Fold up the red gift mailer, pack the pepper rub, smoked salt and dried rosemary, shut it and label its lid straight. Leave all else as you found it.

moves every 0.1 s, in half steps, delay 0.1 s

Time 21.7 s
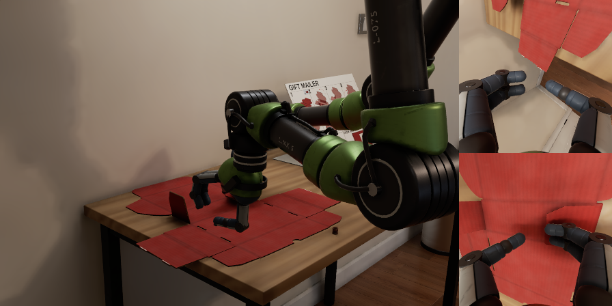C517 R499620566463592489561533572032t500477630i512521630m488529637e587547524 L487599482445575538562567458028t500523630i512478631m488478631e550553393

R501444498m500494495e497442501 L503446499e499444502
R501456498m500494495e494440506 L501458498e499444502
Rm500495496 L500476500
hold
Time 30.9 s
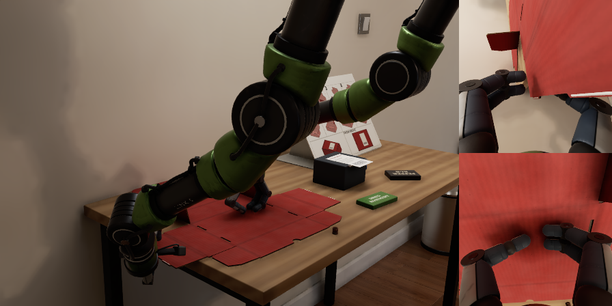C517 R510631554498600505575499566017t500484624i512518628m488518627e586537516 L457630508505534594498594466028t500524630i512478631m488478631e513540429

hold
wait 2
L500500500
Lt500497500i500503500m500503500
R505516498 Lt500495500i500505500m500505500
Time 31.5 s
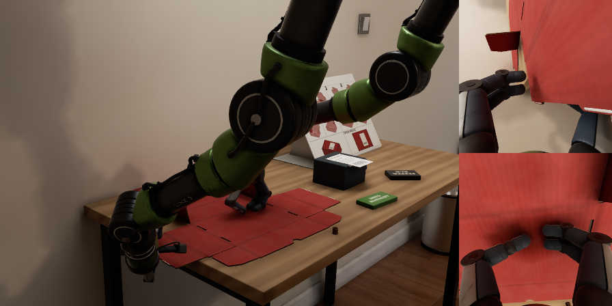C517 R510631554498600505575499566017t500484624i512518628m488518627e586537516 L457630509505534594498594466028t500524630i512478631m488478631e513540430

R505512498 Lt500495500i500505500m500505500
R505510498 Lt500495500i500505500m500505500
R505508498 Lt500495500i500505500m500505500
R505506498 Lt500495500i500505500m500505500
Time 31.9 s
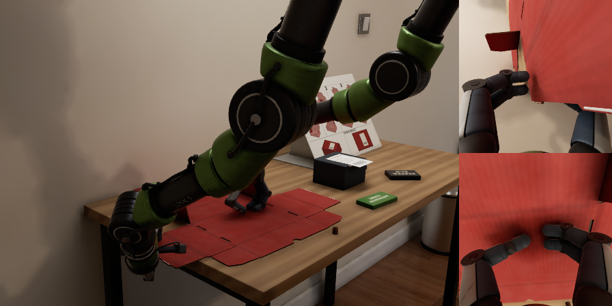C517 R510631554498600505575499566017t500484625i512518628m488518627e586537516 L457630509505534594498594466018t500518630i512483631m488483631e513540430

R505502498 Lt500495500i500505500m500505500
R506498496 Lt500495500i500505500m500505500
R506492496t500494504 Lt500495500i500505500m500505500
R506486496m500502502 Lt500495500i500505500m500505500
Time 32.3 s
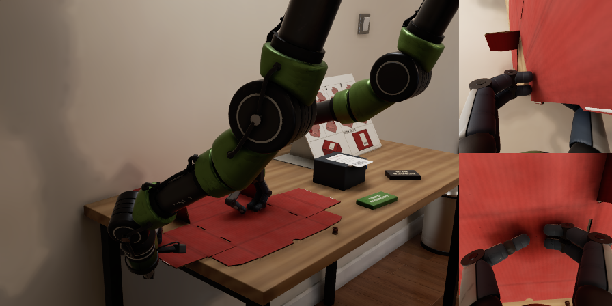C517 R510630554498600505575498566020t500483626i512520630m488519629e587538516 L457631509505534594498594466006t500512630i512489631m488489631e513540429

R503480497t500495502i500501500 Lt500499500i500501500m500503500
R501478498t500497501i500501501m500501501 L503498499t500494496i500505497m500505497
R500476500 Lt500487490i500510493m500510493
R499482496 L499498496t500481483i500515489m500515489
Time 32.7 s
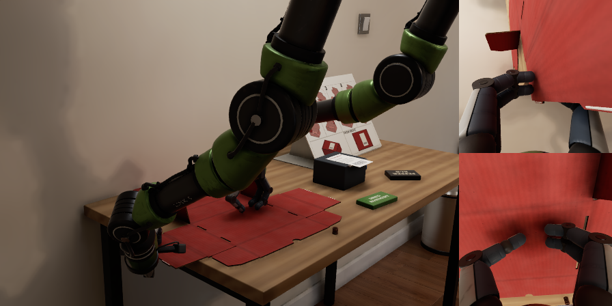C517 R511628554498600505575498566027t500477629i512521630m488522631e589539514 L457630509505534594498594466002t500510630i512491631m488491632e513540429

R494490492500498500500 L495500490t500482485i500515490
R487496483 L491500478500498500500
R477498475500496500500 L484502467500496500500m500515491
R469498468 L477502456498494499500
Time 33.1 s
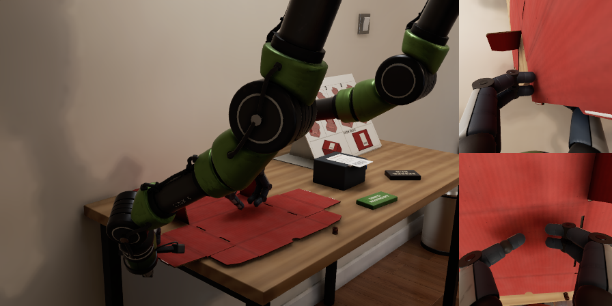C517 R510626553498600505574498567028t500477629i512522631m488522631e589539514 L456630508505533594498594467000t500509629i512491630m488491630e513540429

R463500461502496501500 L474502448498494499500
R460500458502496501500 L471502445498494499500
R460498456500494500500 L469502444497494501500
R465498462 L472502452
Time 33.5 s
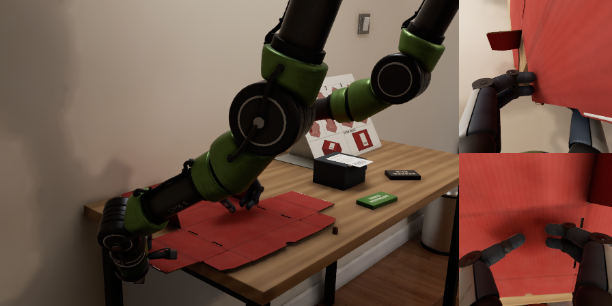C517 R504626547498600505573498568028t500476629i512522631m488522631e586538513 L451630501502533594499594467000t500509629i512491630m488491630e512541426

R471500469499496502500 L475502462
R480498478 L483502475
R490498486 L488502485
R496498492
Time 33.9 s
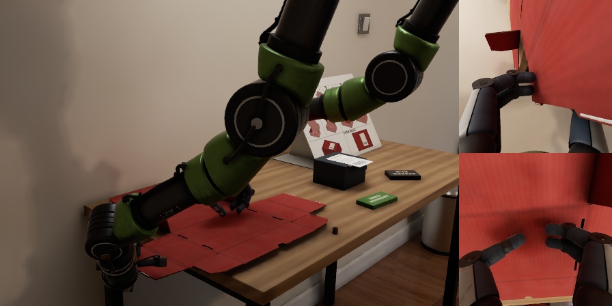C517 R498626542498600505571498570028t500476629i512522631m488522631e582537512 L447630494500533594500594467000t500509628i512491630m488491630e510540425

hold
hold
L501500498
hold
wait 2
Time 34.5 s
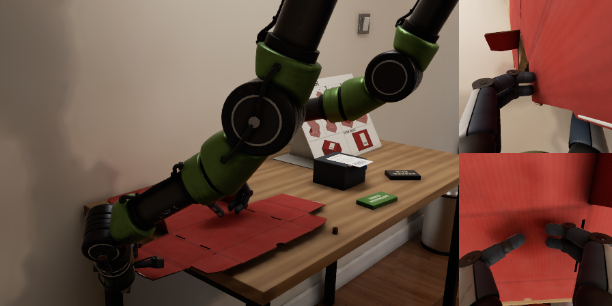C517 R498625541497600505571498570028t500476629i512522631m488522631e582537512 L446630493500533594499594467000t500508628i512492630m488491630e510540425

hold
R504498499 Lt500483488m500516490
hold
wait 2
R518464491512476496500 L501500498496500499500
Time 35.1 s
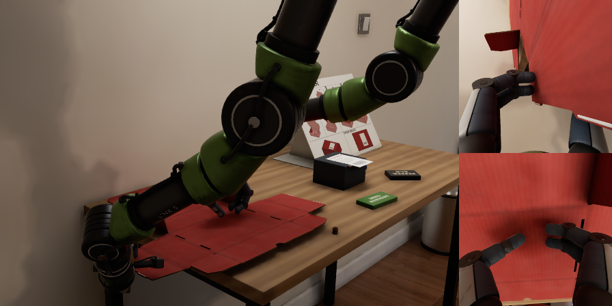C517 R498625541497600505571498570028t500476629i512522631m488522631e583537512 L446630493500533594499594467000t500508628i512491630m488491630e509540425

R537430479524454493500 L501498498497500497500
R564420463535434491500 L501498498495498496500
R586436450539424491500 L503496499495498496500
R602458438542420489500 L503496499493500495500
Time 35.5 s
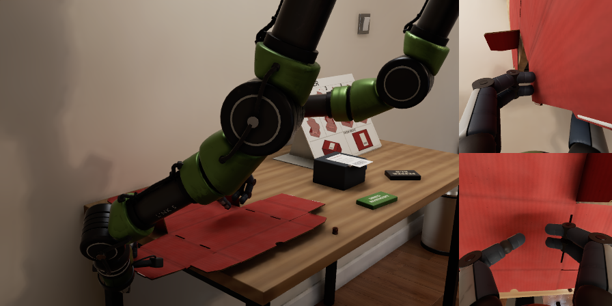C517 R502617538498599515555489582028t500476629i512522631m488522631e589540507 L446630493500534594501594466000t500508628i512491630m488491630e509540425

R611474433544418490500 L503496499493500495500
R614482428544418490500
R614490423544416490500 L502498501
R606504423542418489500
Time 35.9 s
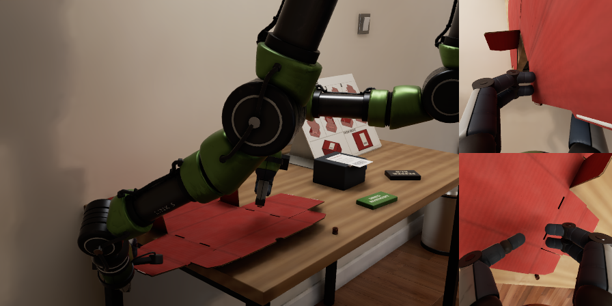C517 R519611528490593536513465593028t500476629i512522631m488522631e608544496 L446630493501537593503593463000t500508628i512492630m488491630e510540425

R594524427542422489500
R571550438535434491500
R546570455526450492500
R524572474515470495500
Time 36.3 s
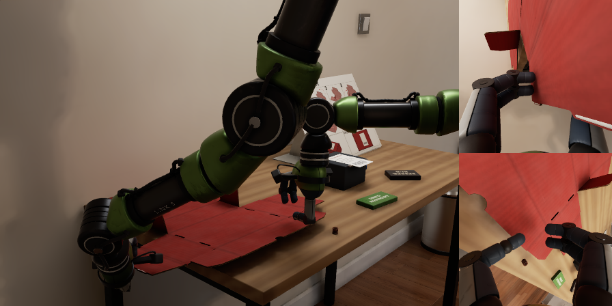C517 R535614516475583550471444578028t500476629i512522631m488522631e628544492 L446630493501537593503593463000t500508628i512492630m488491630e510540425

R507560492507486498500
R491538507
R480520521 L502500501498500499500t500484488m500516489
R473508529
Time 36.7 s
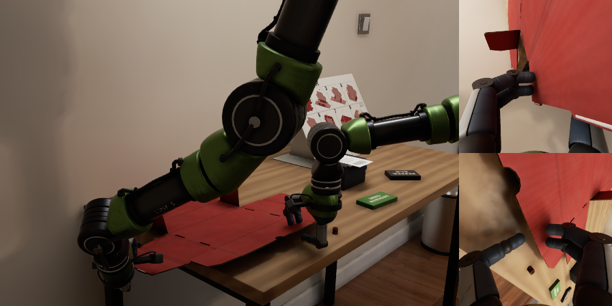C517 R537625514470580552460440569028t500476629i512522631m488522631e628544493 L446630493501537593503593463000t500508628i512492630m488491630e510540425

R470502532
R479500524
hold
hold
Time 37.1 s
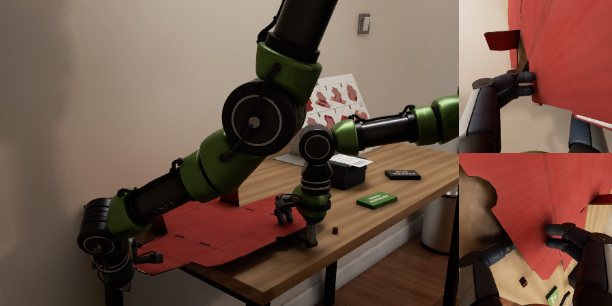C517 R532626519470580552460440569028t500476629i512522631m488522631e623544493 L446630493501537593503593463000t500508628i512492630m488491630e510540425

hold
hold
Lt500491495i500508496m500509495
Lt500501500i500501500m500501500
Lt500502500i500499500m500499500
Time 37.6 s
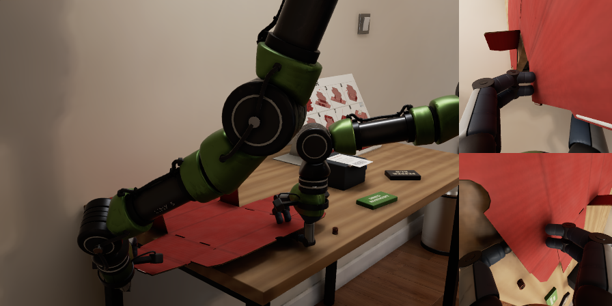C517 R531626519470580552460440569028t500476629i512522631m488522631e623544493 L446630493501537593503593463000t500508629i512492630m488491630e510540425

Lt500502500i500497500m500497500
Rt500501500 Lt500503499i500496500m500496500
Lt500508500i500491500m500492500
Lt500511500i500489500m500489500
